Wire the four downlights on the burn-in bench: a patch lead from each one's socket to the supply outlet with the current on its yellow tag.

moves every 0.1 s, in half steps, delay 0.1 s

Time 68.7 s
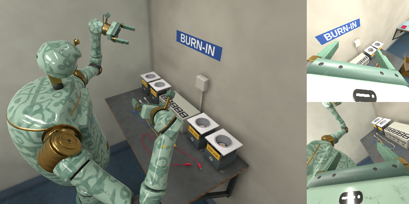C536 R491613405466525590589539523110e484653317 L469577521595524481473535410110e397632537

hold
B501504502
B504513508
B507525517
L499504512 B510537525
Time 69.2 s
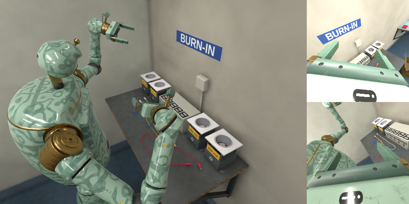C536 R491613409464525590589539524110e484653321 L467576524595524482474535410110e396632539

B513547531
B515553535
B516556537
L498498499 B515556537
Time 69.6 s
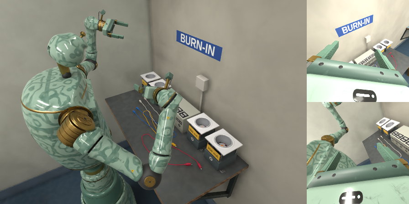C536 R489613445455525586586539534110e493653356 L453577556597524493484535407110e380632564

B514553535
R497498497 B513546531
B511537525
B507526517
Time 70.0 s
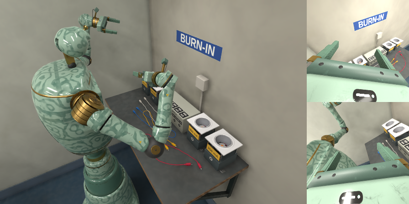C536 R485613472448526581583539541110e496653380 L439577580597524501492534406110e368632579

B503513508
hold
hold
hold
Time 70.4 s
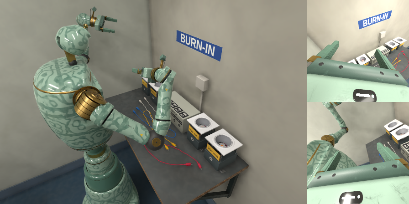C536 R483613478446525580582539543110e496653391 L436577585597524503494534406110e362632585

hold
hold
hold
hold
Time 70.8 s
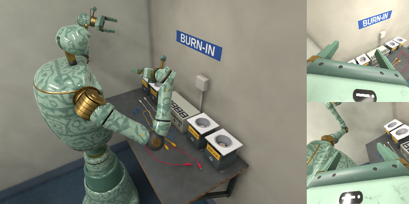C536 R483613478446525580582539543110e496653390 L436577586597524503494534406110e362632585

hold
hold
hold
L500500500
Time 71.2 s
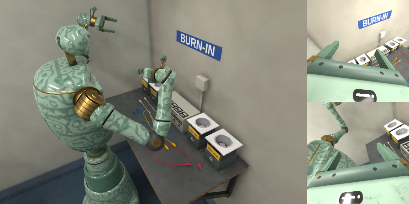C536 R483613478446525580582539543110e496653390 L436577585597524503494535406110e362632585

R500508500e505500487 L501508499e483504499
R500524500e508506476 L501522499e472514499
R500536500e509520475 L500536500e472526499
R501546499e508528476 L500546500e479538498
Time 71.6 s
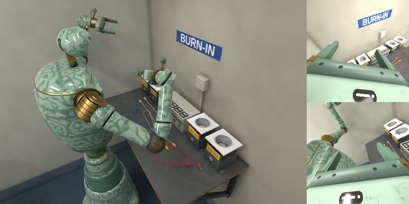C536 R483617478446525580582539543110e498655387 L436581585597525503494535406110e358635584

R501552499e506534478 L503554500e487546498
R500552500e506536483 L501552499e492546500
R500548500e508536488 L500548500e496544501
R500544500e507536490 L500542500e497540503
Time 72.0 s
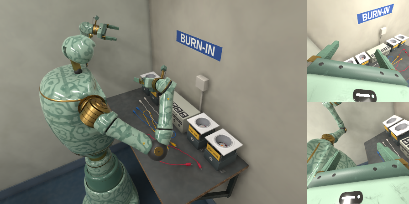C536 R484627478446525580582539543110e499661383 L436591585597524503494534406110e356643584

R500542500e509536492 L500540500e500538503
R499540499e510536493 L500540500e500538503
R499540499e510538493 L499542499e501542504
R500544500e510538493 L499544499e503544503
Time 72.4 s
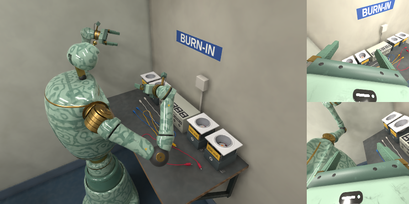C536 R484638478446525580582539543110e501671381 L437602586597524503494534406110e355654584

R499546499e509538492 L499546499e503546503
R499542499e510536490 L499544499e503544503
R499534499e513532493 L497534497e501534504
R496522498e514522495 L497520497e500522506
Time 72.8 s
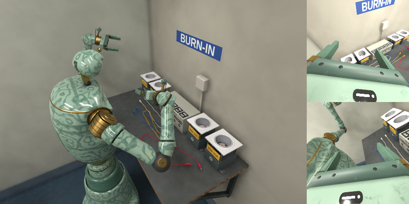C536 R484647478446525580582539543110e503678379 L436611585597524503495534406110e356664585

Re509506495 L497508497e497508503
hold
hold
hold
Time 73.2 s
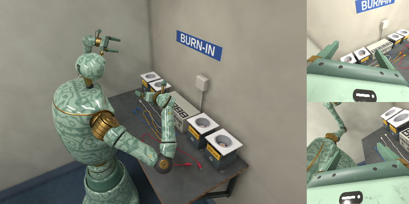C536 R483647478446525580582539543110e504679379 L436611585597524503495534406110e355664586

hold
R509508497501502504500 L507496504
R517516495504504510492 L514488509499502501493
R531528490508506520500 L528478518494504503500
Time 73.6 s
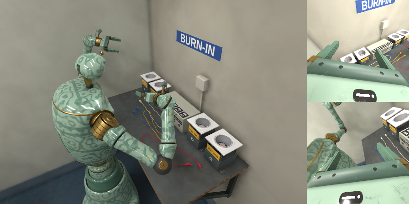C536 R485649477446522581581541542102e503681377 L437611586597525503494534406103e355662586

R541538489512508530495 L544470527491506503493
R547538489513510534500 L557472537490506501500
R547530489516512535495 L564482545486506497493
R544522489517516533500 L566496550482504492500
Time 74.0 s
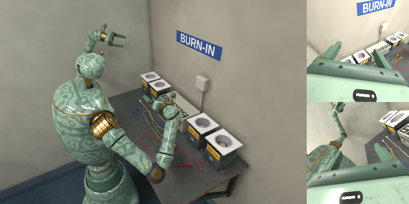C536 R493656475449505586574553541092e496689373 L447606592596526497489528405089e353651586

R541516489516518532495 L566512550479502487493
R540510490515518530500 L563526547478500482500
R543506490515520530495 L559538543478498479493
R544504492515522530500 L554548537477496478500
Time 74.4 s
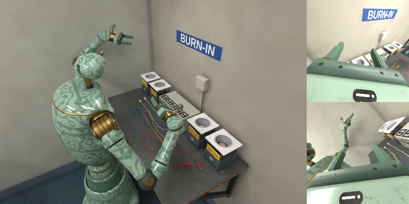C536 R503659473464482592564566538082e483700371 L462611603599515492490512401075e351641586

R547502492515524530495 L548554531477494478494
R547500492513526529500 L539558527478490479500
R547498492513526529495 L533562524478488479494
R547498495512526527500 L529564519478488479500
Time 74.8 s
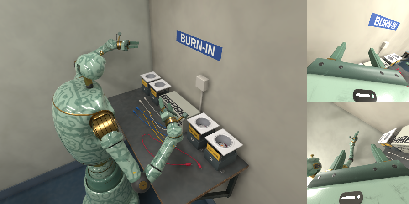C536 R514659471487468594556576534072e475707372 L471623609600498497497496400063e352648586

R550500495509528527494 L528564518479486481494
R553502495509530527500 L526566514478486482500
R553504495509530527494 L527566508477486484494
R551506496508530526500 L525568507476484486500
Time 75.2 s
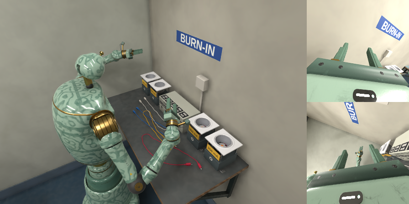C536 R525660470513461591546584529060e471710373 L477637612599486509506480402051e355660586

R553508495506532524493 L525568507476484486493
R555514492505532523500 L522568506476484489500
R560522491503532524490 L521566508475482493493
R563528488499532525500 L517560506475482496500
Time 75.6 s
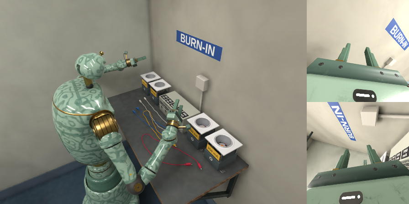C536 R535662469537462585538589523043e470709372 L481650613596481521514464408037e358666586

R566530485496532525492 L514556506475482499496
R566532480492530524500 L510552505476482503500
R566534477486530524500 L507548504476480506500
R560532474482528525500 L503542503476480509500
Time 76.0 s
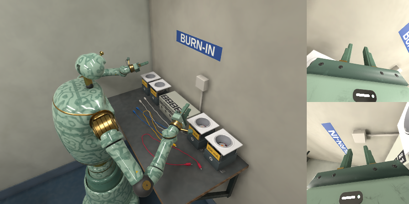C536 R550670465563476574524597511035e484690360 L485663614591488539527446420033e362667587

R555526471479526525500 L500538503477482511500
R548520469478526523500 L494532500477482513500
R541516470477524525497 L492528500478482515500
R535512467478524526500 L487524498480482516500
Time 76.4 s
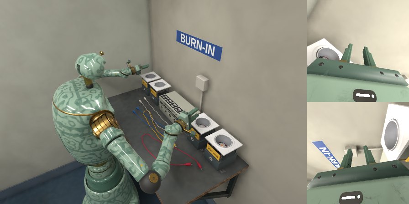C536 R560675459577496564510599494033e490679358 L484669614586502551541438433033e364666588

R530510464478522526500 L485524498480482516500
R523508463477522525500 L480522496478482518500
R518506461477520525500 L479522495480484519500
R511506459474520525500 L476520495482482519500
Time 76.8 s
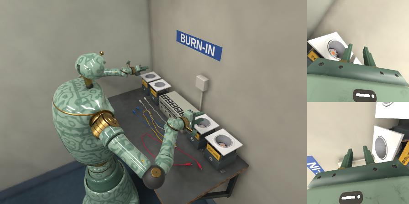C536 R567677450585523547487596475032e495669357 L480675614576523560559436450033e366665589

R506506456474518525500 L473520492482482519500
R499508452474518525500 L471518492482482519500
R495510447472518526500 L468516492482482519500
R488514446471518524500 L465516492484480521500
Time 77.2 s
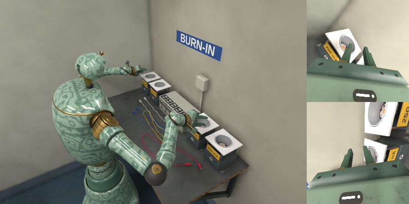C536 R567678440584546528467585460032e497664357 L474679612564541565573440467033e368665589

R484520444472516523500 L465518489487480521500
R481530444472516523500 L466528488487480521500
R479538448471516524500 L468538486487478521500
R479550451471516524500 L472556482488480522500
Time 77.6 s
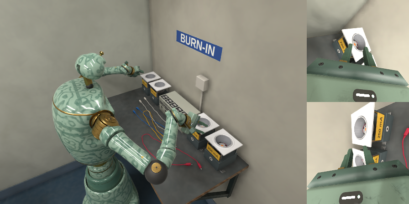C536 R563683429578561510451571449032e497661357 L468684610549554568584448481033e371666589

R480562455471514524500 L478570479488482522500
R479572460471514524500 L482582475488482522500
R480580464471516524500 L485584473491484522500
R481586468471516524500 L491586470492486521500
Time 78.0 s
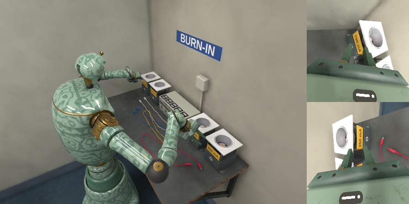C536 R558699419564575485433546442032e499664360 L463701604528568568593464498033e379674587

R484588471471514524500 L497584470494486520500
R485588475469514523500 L503582468495484518500
R489584480468514522500 L510576469499484517500
R499572487467514517500 L519564474502484514500
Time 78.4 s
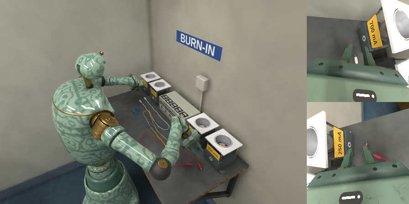C536 R556717414548578461421520442032e502672368 L463718598511572568597477509033e388684583

R507558496470514515500 L526550478504486513500
R511540500476514509500 L527534483504488510500
R513528502480510505500 L526522487504490507500
R508516503486506502500 L519512491503492503500
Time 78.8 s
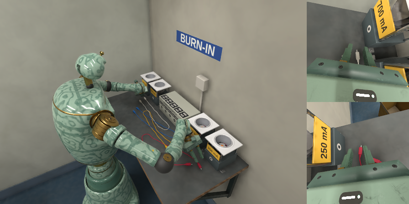C536 R558727413538573443415503447032e506677380 L469727594498570571597484518033e400692576

R506508503491504503500 L512508495
hold
R500500500
hold
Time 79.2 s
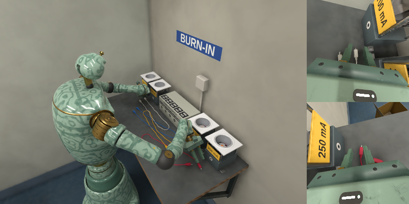C536 R559728414536571439414500449032e507678384 L471728594497570571597484519033e402692575

L500498500501500501500
hold
hold
R497508494 L506510495
R496520490 L512522489500500497500
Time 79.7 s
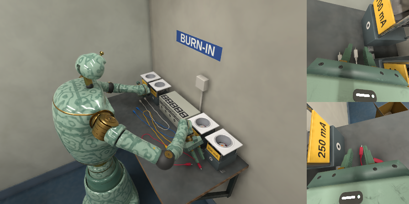C536 R559728414536571439414500449032e507678384 L471728594496570572597485519033e403693574

R496532490 L512534489
R497536491 L504540493497502500483
R496528496 L496530496488502505500
R499516499500500500491 L487516498478502509500e497488511
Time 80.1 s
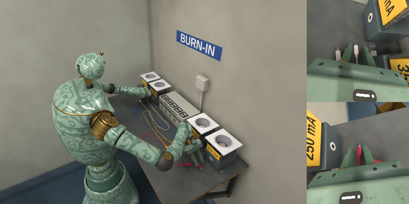C536 R558734412536571439414500449032e505681383 L473734592497570571597484519033e404694573

R500508500 L487506498471502510500
R499504501500500500478 L489502497470502512500
L492500497477502511500
L494500497487500507500
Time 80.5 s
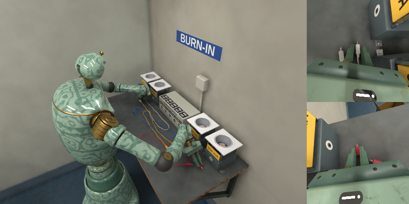C536 R558737411536571439414500449012e505682383 L471737591492582557598495519016e404691575

L496500498494500503500
hold
hold
hold
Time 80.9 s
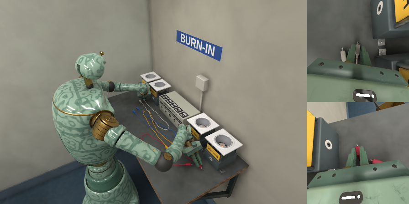C536 R558737412536571439414500449012e505682383 L470737591490585552598500519016e404691575

L500500500500500500492
L500500500500500500492
L500498500500500500493
L500498500500500500494
R499500499 L500498500500500500494
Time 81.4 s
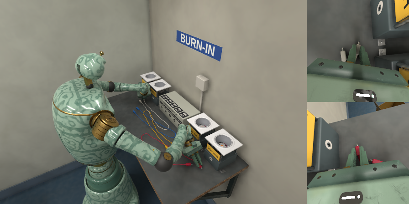C536 R558737412536571439414500449012e505682383 L470737591490585552598500519012e404691575

L499500499500500500494
hold
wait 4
R497490506500498500500 L499496501500502500500
R492480512500494500500 L497490503500506500500
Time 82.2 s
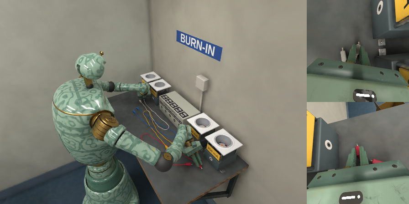C536 R558736412537571439414500448012e505682383 L470737591490585552598500519012e404691575

R483466529500488500500 L496482504500512500500
R471458549500482500500 L494478505500518500500
R459460571499474499500 L491474508500524500500
R452470589499470499500e514492533 L491474511500528500500
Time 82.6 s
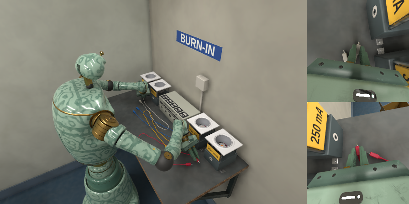C536 R554730420543571444420500440012e506680383 L469734592495585553600500509012e401689577

R447478599500468500500e525474548 L490474512500528500500
R447480599499468501500e532458555 L490476512501528499500
R446480597499466501500e532452563 L488478514501528499500
R444482599500466500500e529450572 L488480514500530500500
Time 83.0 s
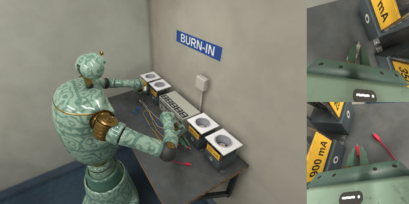C536 R543725440555570455437500422012e510676392 L467728595507584553599500488012e394685581

R446482600500466500500e523448580 L487482515500530500500
R446484600500466500500e514460583 L487484515500528500500
R446486600500466500500e503480579 L487486515500528500500
R443490600500466500500e497484582 L487488515500530500500
